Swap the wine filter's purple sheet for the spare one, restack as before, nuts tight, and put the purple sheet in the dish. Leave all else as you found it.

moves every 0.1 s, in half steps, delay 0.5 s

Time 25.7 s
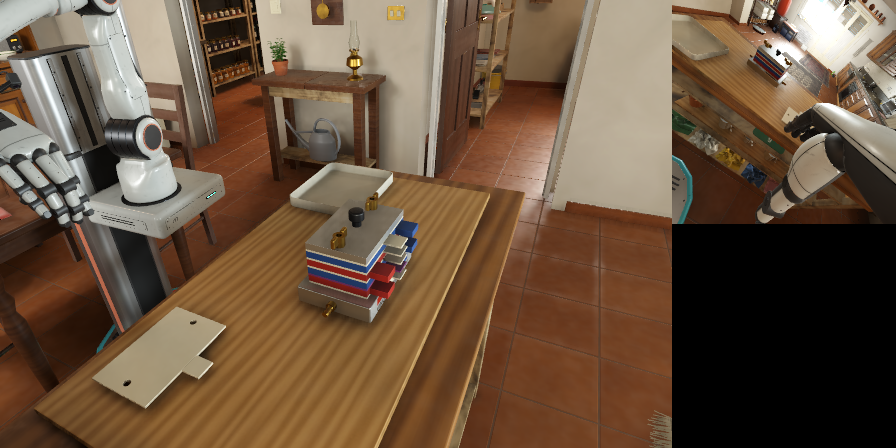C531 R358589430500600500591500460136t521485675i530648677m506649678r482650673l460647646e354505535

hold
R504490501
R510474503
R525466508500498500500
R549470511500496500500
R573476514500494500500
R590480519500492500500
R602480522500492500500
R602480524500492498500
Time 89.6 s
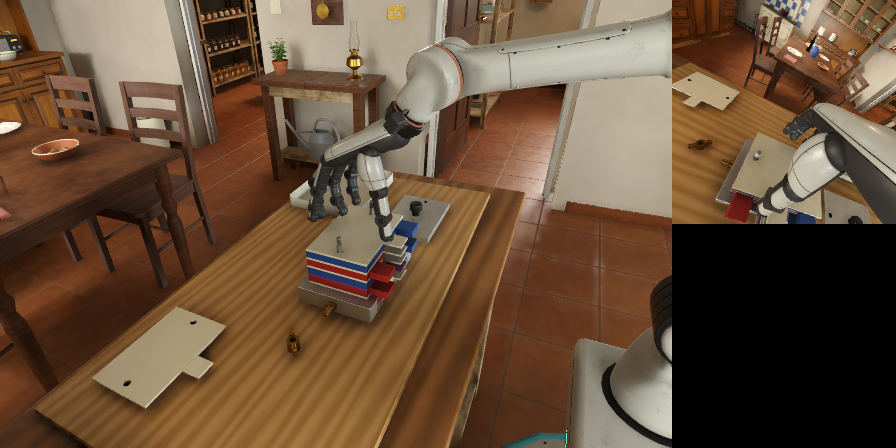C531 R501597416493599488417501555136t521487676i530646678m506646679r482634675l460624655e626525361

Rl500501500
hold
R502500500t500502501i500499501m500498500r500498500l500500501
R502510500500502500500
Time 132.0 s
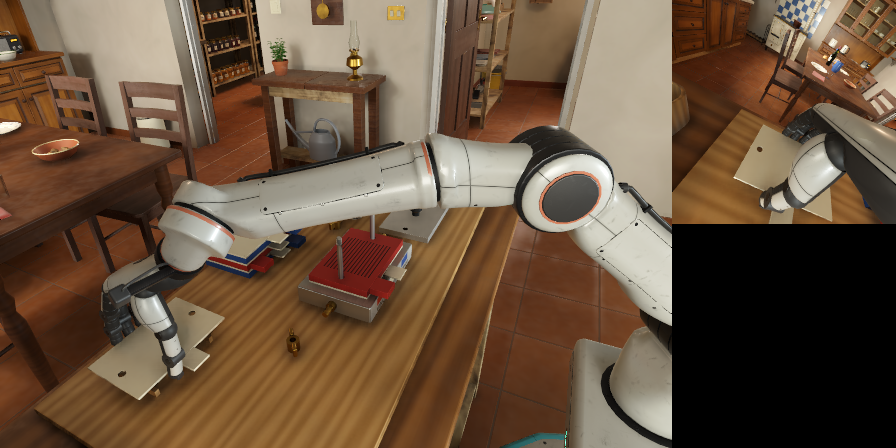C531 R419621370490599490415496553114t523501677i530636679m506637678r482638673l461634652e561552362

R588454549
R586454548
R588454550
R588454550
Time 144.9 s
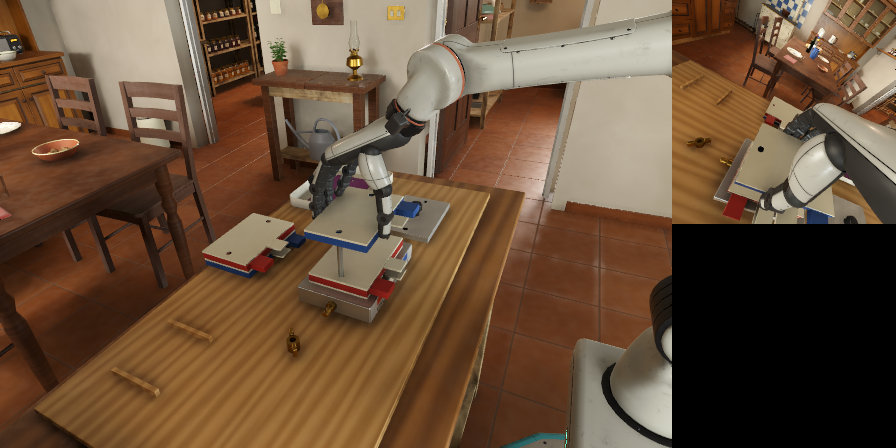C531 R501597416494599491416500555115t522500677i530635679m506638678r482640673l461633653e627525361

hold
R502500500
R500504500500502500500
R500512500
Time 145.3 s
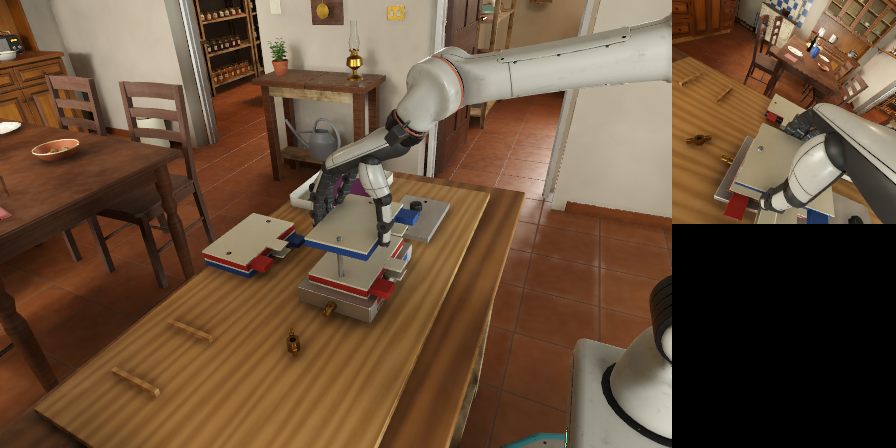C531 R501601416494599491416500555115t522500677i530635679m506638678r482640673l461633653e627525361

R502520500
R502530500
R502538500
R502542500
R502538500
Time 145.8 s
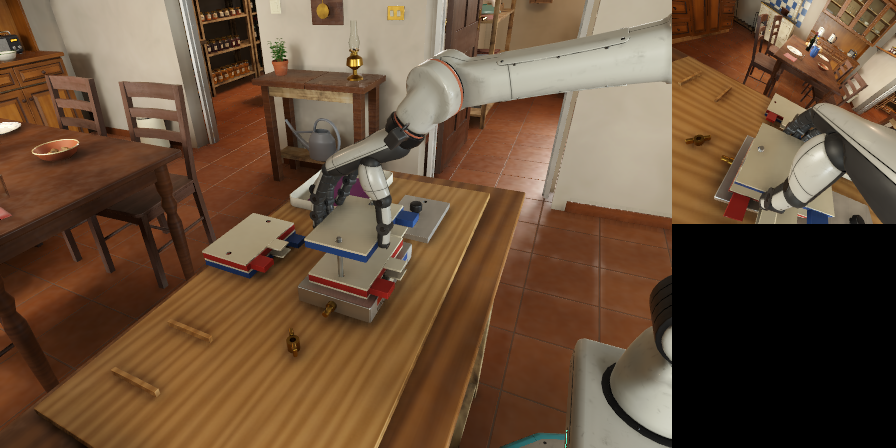C531 R501602415494599490417500556115t522500677i530635679m506638678r482640673l461633653e626525361

R502526500
R502518500t500531500i499484501m500491500r501494501l500501500
R502508500t500510501i500495501m500497500r501498500
Rt500499500i500501500m500501500r500501500
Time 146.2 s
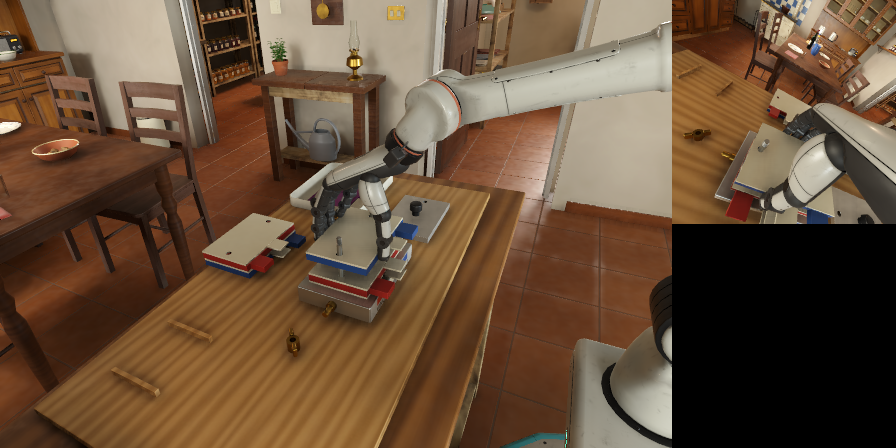C531 R501611416494599490417500555115t522500677i530635679m506638678r482640673l461633653e625525362

Rt500499500i500501500m500501500r500501500l500501500
Rt500499500i500502500m500502500r500502500l500502499
R502498500t500499500i500502500m500503500r500503500l500502499
Rt500495500i500506500m500506500r500506500l500506497
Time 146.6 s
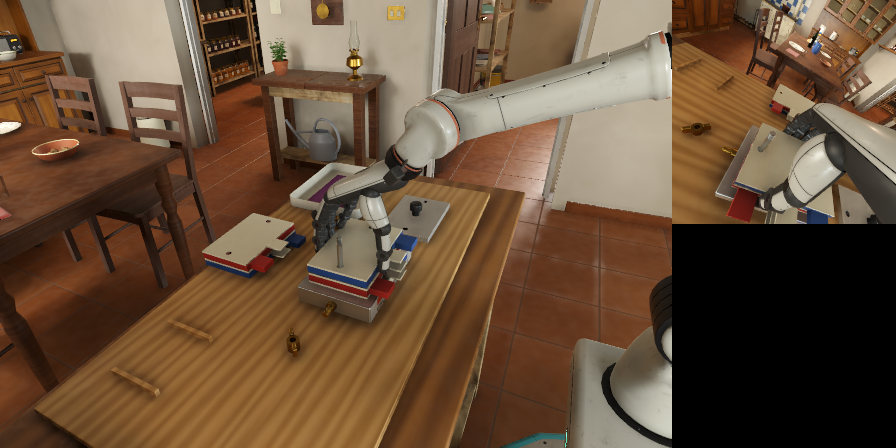C531 R501616416494599490417500555115t522500677i530635678m506638678r482640673l461634652e624525362

Rt500490499i500504501m500507500r500507500l500510495
Ri500503500r500504500
Ri500504499m500502500r500501500l499509496
Rt500498500r500499500l498508496
R502490500
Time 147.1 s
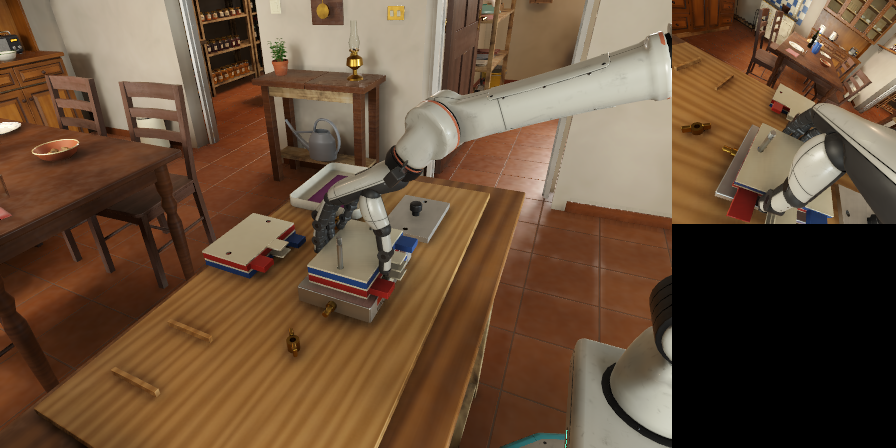C531 R501615416494599491417500555122t522497677i530638678m506641678r482644673l461633653e624525362

R502472500
R500454502
R493442505
R480446511
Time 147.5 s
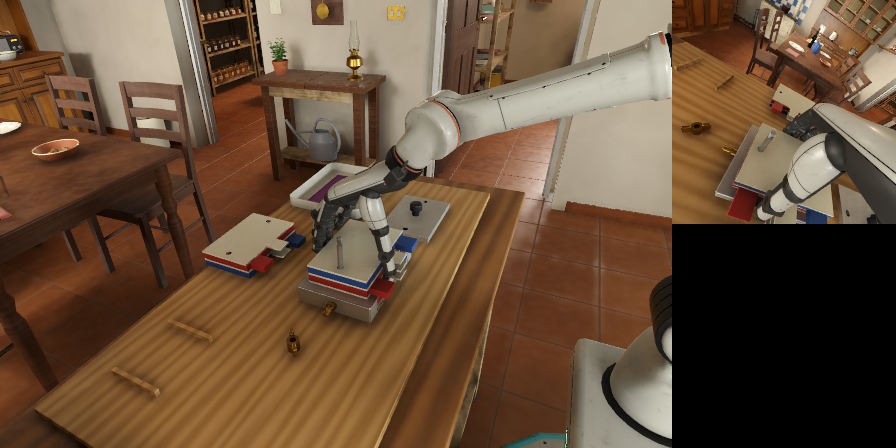C531 R501615416494599491417500555136t522487676i530645678m506647678r482649673l462641649e624525362

R463466519
R444490529
R424506540
R413512547498502502500
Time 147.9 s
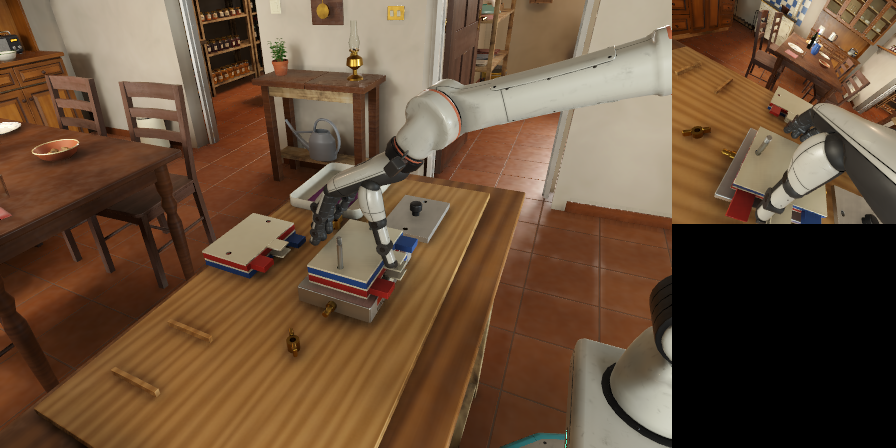C531 R501608416494599491417500556136t522486676i530646678m506647678r482648673l461644648e625525361

R411516548
R411516548
R411518548501502504500
R413524547
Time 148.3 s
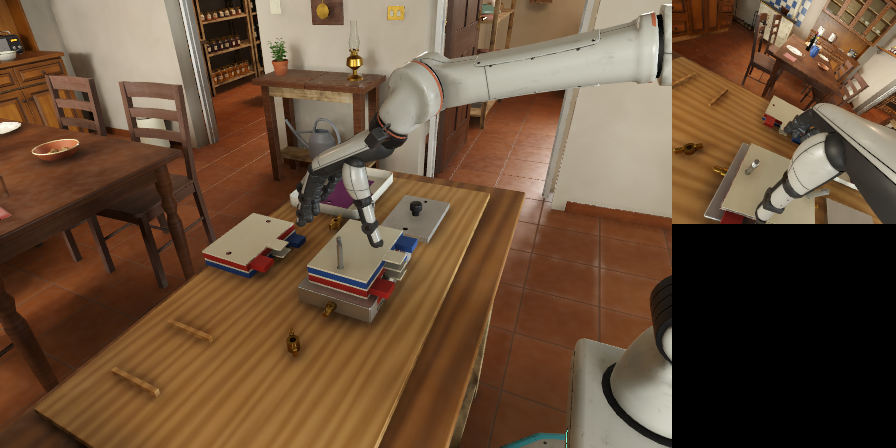C531 R491602421494599490417501555136t522486676i530646677m506647678r482648673l461644648e613526368

R415530547
R417534545499502504500
R419534543
R428530537
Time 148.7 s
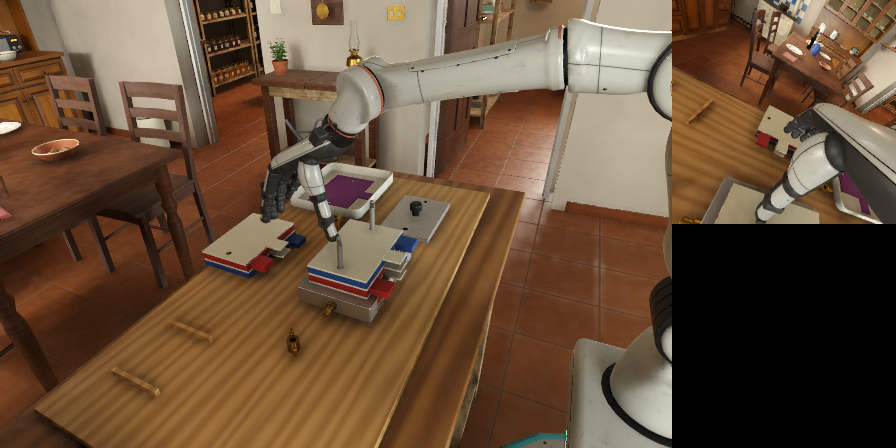C531 R471606432495599489417502556136t522486676i530646677m506647678r482648673l461644648e593533378

R448520527
R470510516501502506500
R489502509
hold
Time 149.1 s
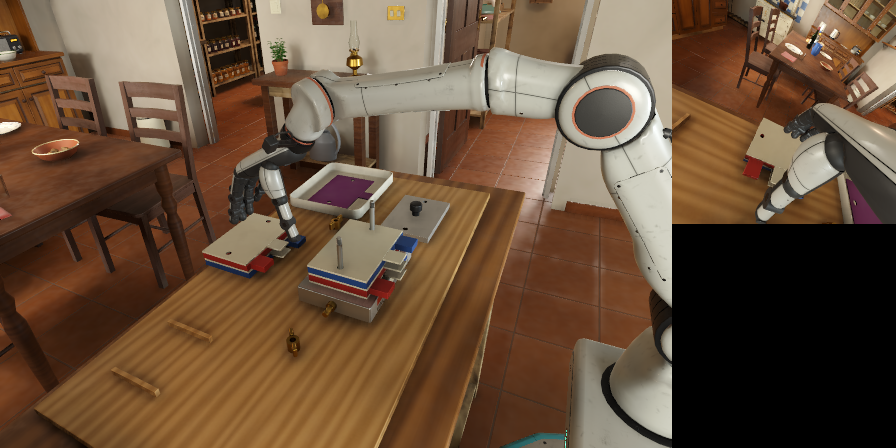C531 R454612440495599488418502557136t522486676i530646677m506647678r482648673l461644648e579542385

hold
hold
R502510498
R504522499
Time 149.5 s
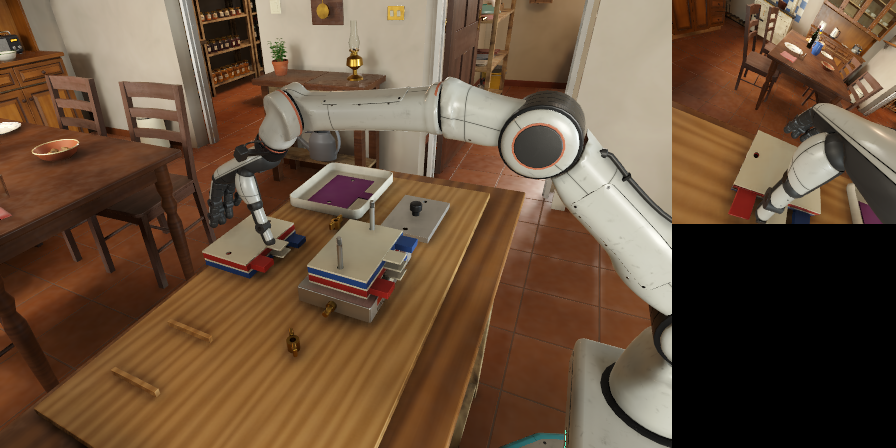C531 R442617446493599488418502557136t522486676i530646677m506647678r482648673l461644648e568553391

R504528499
R502528500t499504501i500495501m500498500r500497500l500497502
R502528500t499510501i500490501m500492500r500491500l500493504
R502524500t500513501i500487500m500488500r500488500l500490505
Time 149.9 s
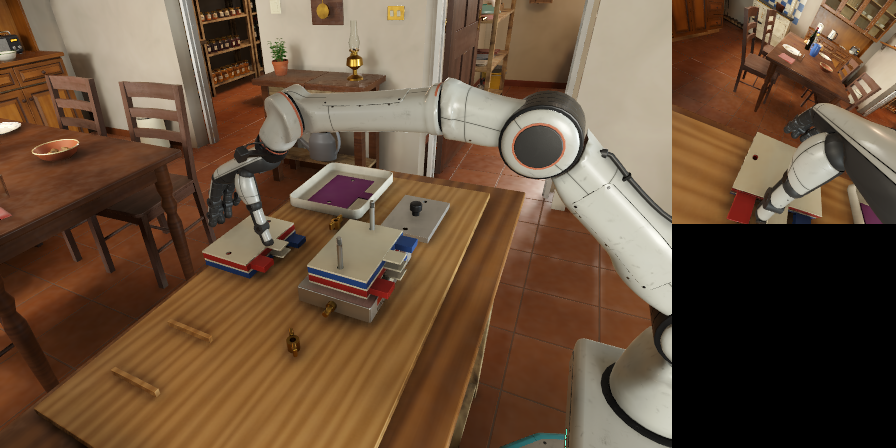C531 R441617447492599488418500557136t522486676i530646677m506647678r482648673l461644648e568552391

R504512501i500490500m500488500r500488500l500497502
Rt501500501i500501500m500495500r500500501l500497501
R502502498t500502501i500497501m500499500r500498501
Rt499518503i500489501m500496500r500497501
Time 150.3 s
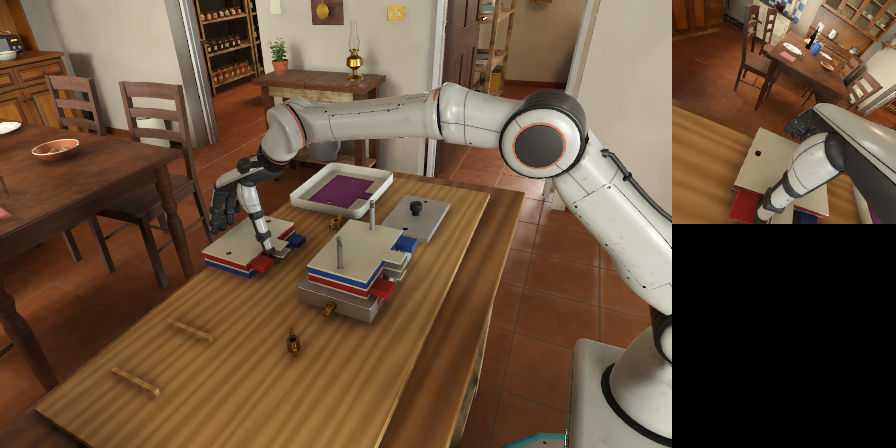C531 R441624447492599488418500557135t521488676i530643678m506646678r482646673l461642648e568553391

Rt499537504i499480501m500492500l499502499
Rt500541503i499480501m500490500r500496500
Rt500540502i499478501m500488500r500495500
Rl499502499
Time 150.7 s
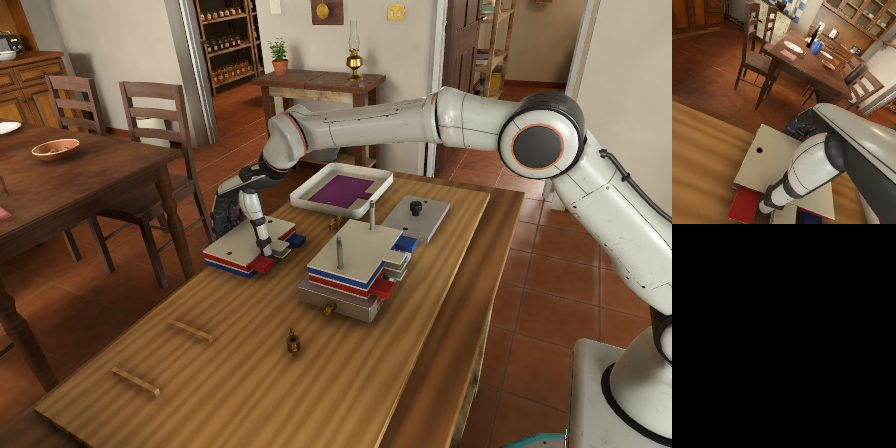C531 R442627447492599489418500557120t522494677i530635678m506636678r482639673l462633653e568553391

R502496500t500539501m501488500r501494501
R502480500
R502460498
R509440495
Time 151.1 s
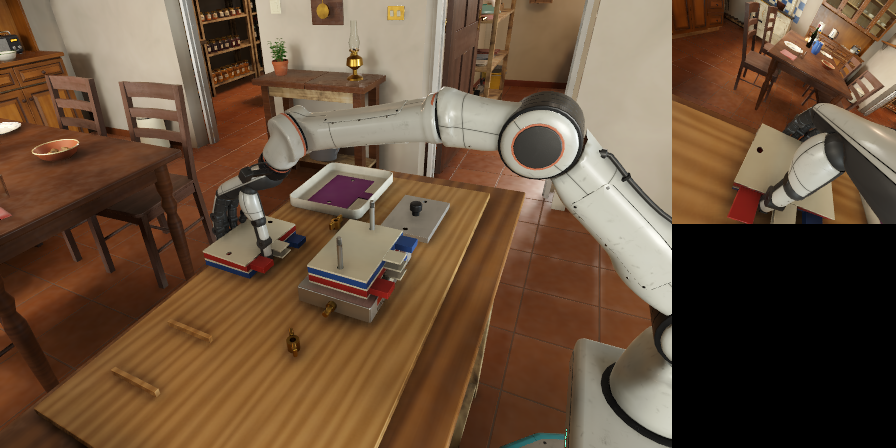C531 R442626447492599488418500557116t521497679i530632679m505636678r482638673l462631653e568553391

R519432491l498505498
R539432481
R558438472
R572440463
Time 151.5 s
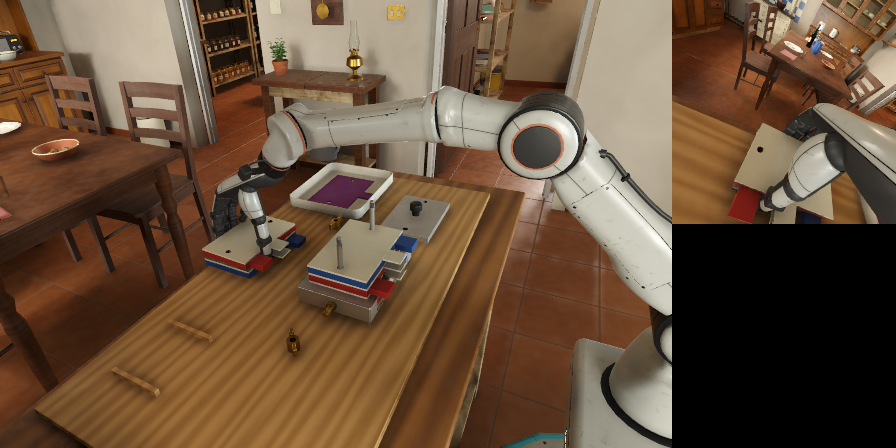C531 R442623447492599488418500557115t521498678i530632679m506635678r482638673l462629654e568552391

R578438460500498498500
R580438459
R578440458t498538501l498505498
R581442457
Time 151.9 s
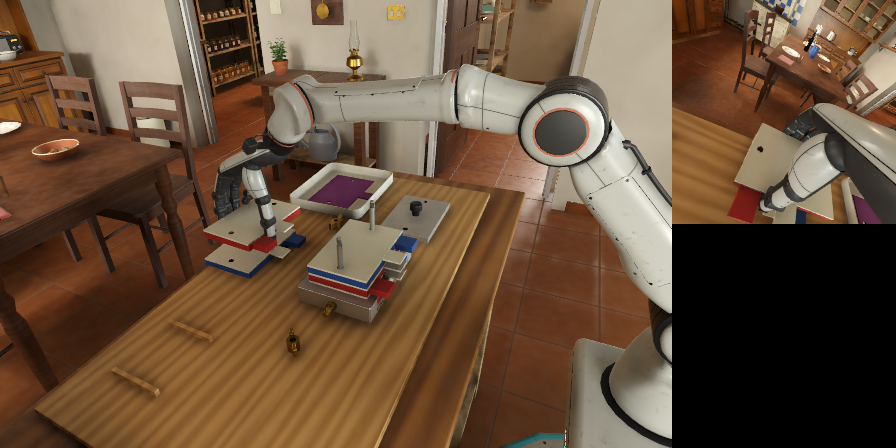C531 R449609443491599489418499558115t521498678i530632679m506635678r482638673l462629654e577544387

R583446457
R585456457
R589464454
R591472452499498496500
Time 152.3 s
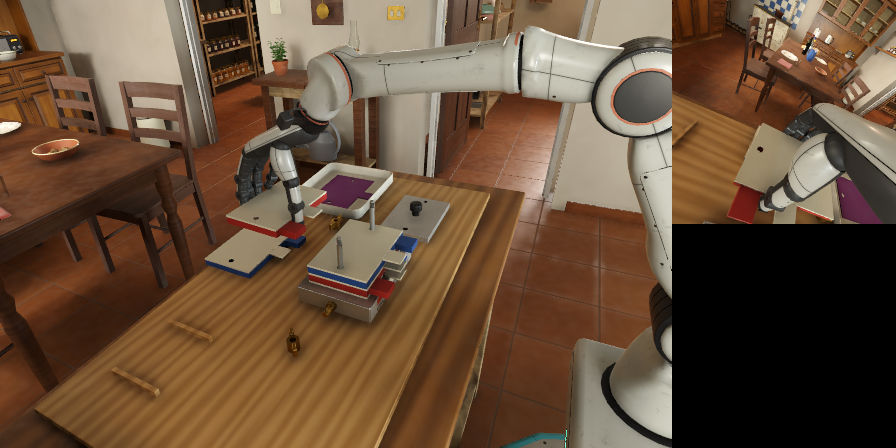C531 R466597434491599489418499557115t521498678i530632679m506635678r482638673l462629654e594532378

R585480455
R569498465
R550514475498498498500
R528528488
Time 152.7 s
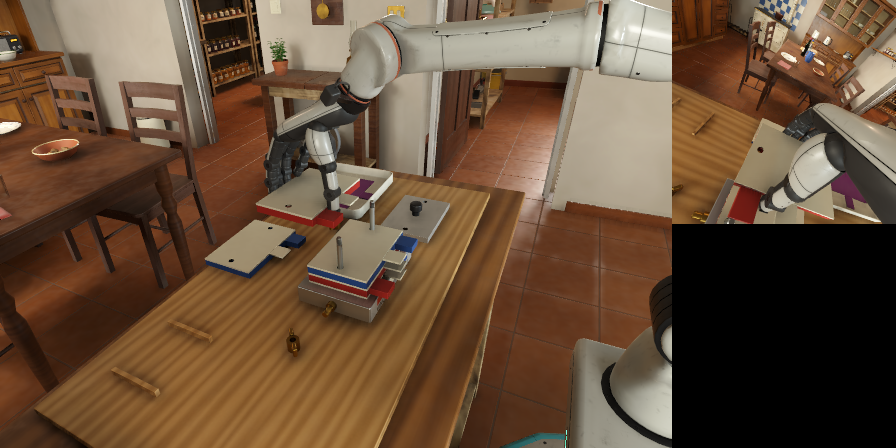C531 R485587424491599489418499557115t520497678i530632679m506635678r482638673l461630654e612526368

R513530496
R504520499
hold
Rt500537501l499505498
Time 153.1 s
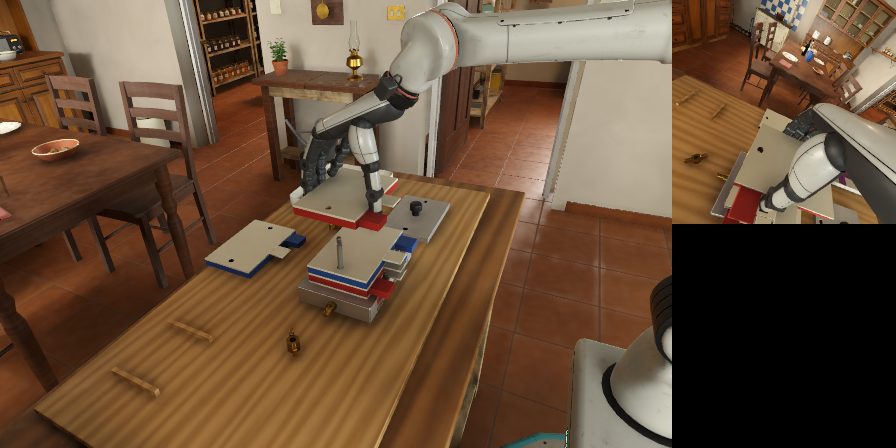C531 R500587416491599489418499557115t520497678i530632679m506635678r482638673l461630654e627525361

hold
R502498500502498498500
R502506502505498497500l500501500
R499514504505496497500
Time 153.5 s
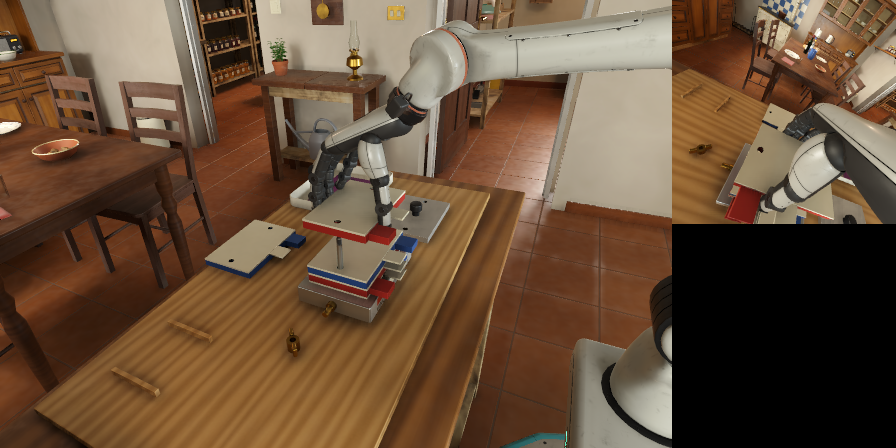C531 R501591415492599488417500556115t520497678i530632679m506635678r482638673l461630654e628525360

R500518502
R502518500
R502518500
R502518500
R502518500
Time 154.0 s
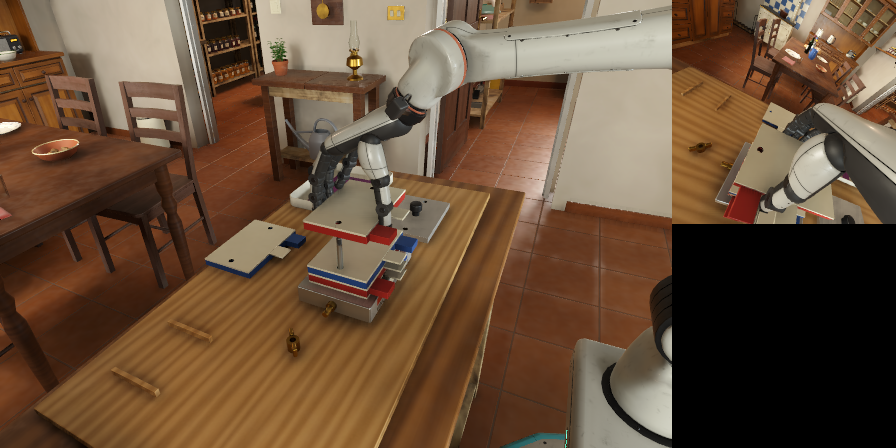C531 R501593416494599490417500555115t520497678i530632679m506635678r482638673l461632653e627525361

R502516500502500500500t499536501i500477500
R502510500
hold
hold
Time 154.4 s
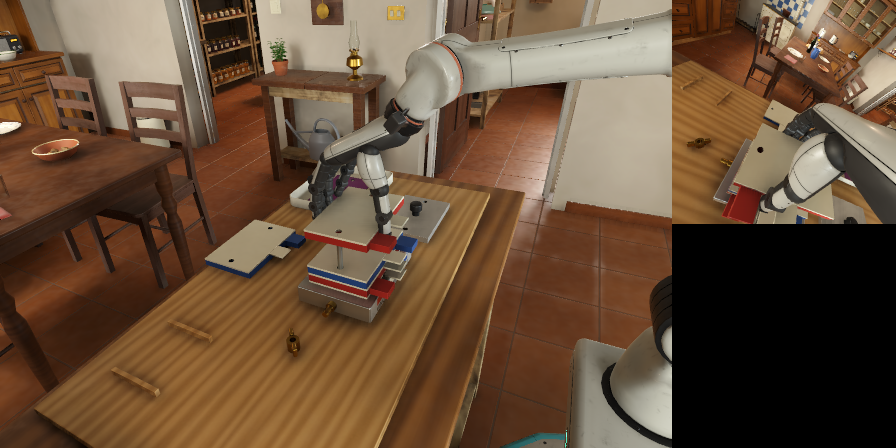C531 R501597416494599490416500554115t520497678i530632679m506635678r482638673l461632653e626525361

hold
hold
R502500500502500498500
R502504500
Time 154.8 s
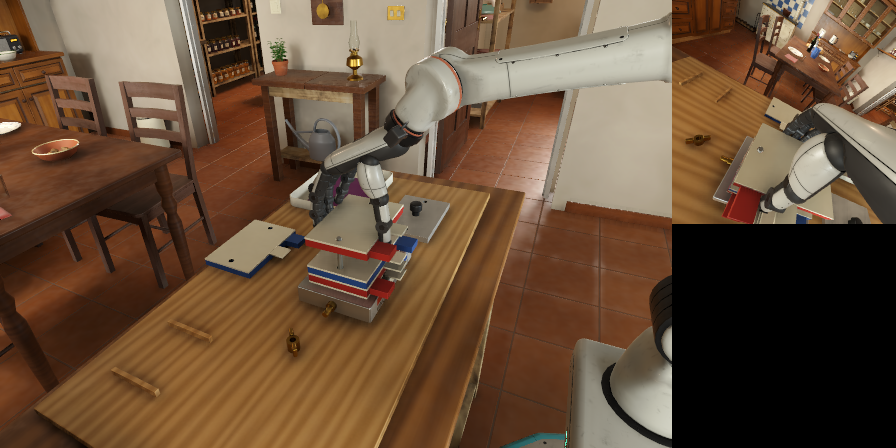C531 R501601416494599491416500554115t520497678i530632678m506635678r483637673l461632653e626525361

R502512500
R502522500
R502532500
R502534500
R502530500t500536502i499478501r500495501
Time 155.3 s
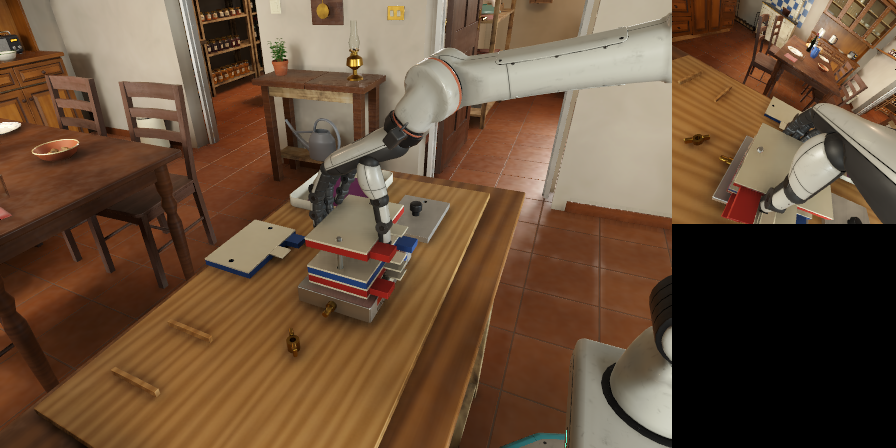C531 R501601416495600492416500555115t520497678i530631678m506635678r483637673l461632653e626525361

R502520500t500527502i499484501m500492500r500496500
R502510500t500509501i500495500m500497500r500499500
R502502500t500499500i500501500m500501500r500501500
Rt500499500i500501500r500502500l500501499
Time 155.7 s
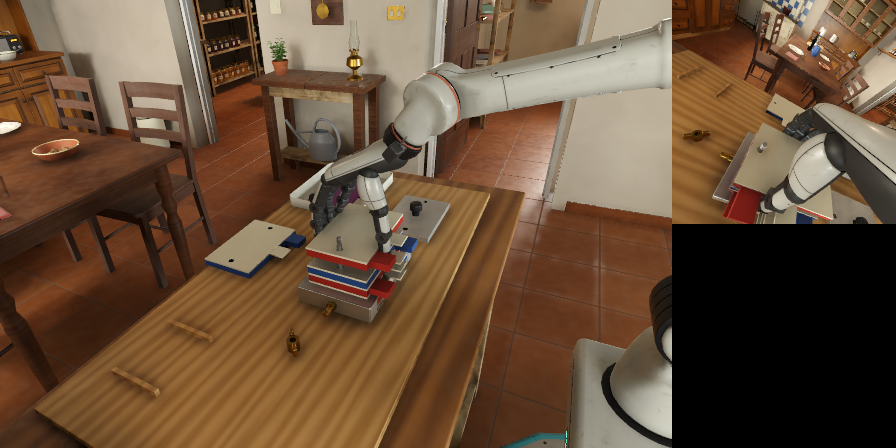C531 R501608416495600492416500554115t520497678i530632678m506635678r483637673l461632653e625525362

Rt500499500i500502500m500502500r500502500l500502499
Rt500499500i500502500m500503500r500503500l500504499
Rt500495499i500507500m500508500r500506500
Rt500493498i500509500m500510500r500507500l500508496
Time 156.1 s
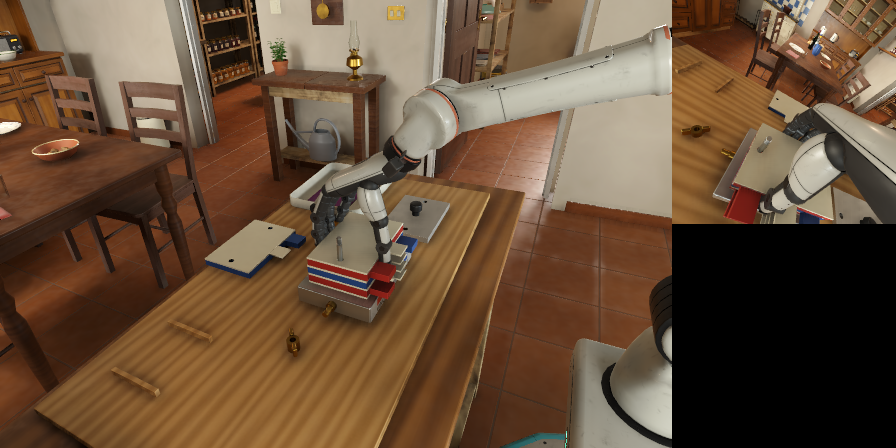C531 R501611416495600492416500555117t521495678i530632678m506635678r482638673l461632653e624525362

Rt501493499l499510495
Rr500503499l499510495
Rt501499500i500503500l499507496
R502490500
